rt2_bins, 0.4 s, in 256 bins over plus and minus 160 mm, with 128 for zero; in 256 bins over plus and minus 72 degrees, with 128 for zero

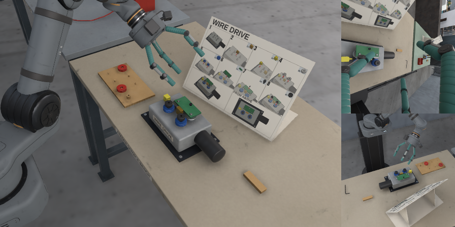R 647 71 261, 39 -68 -62, 66 -26 71, 128. Base. Camera 161 -584 877, 39 60 -70, 84 -54 2

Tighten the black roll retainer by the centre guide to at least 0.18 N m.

1 128 128 128 128 128 128 0 128 128 128
